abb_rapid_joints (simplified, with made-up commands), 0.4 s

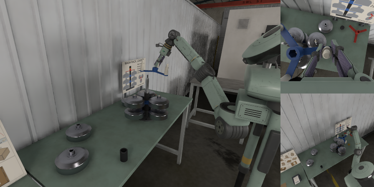R joints 56 121 -65 34 -79 103 -22, 793 -324 378, 47 7 -88, 20 -98 2, 23. Torso joints 600. Base. Camera 266 798 568, 49 -81 -33, -85 -52 2
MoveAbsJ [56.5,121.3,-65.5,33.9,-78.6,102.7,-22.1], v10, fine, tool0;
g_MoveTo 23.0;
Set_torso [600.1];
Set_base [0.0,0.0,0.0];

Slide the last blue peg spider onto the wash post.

MoveAbsJ [49.1,121.5,-65.9,30.9,-77.4,104.1,-25.2], v200, fine, tool0;
g_MoveTo 10.2;
Set_base [0.0,0.1,0.0];
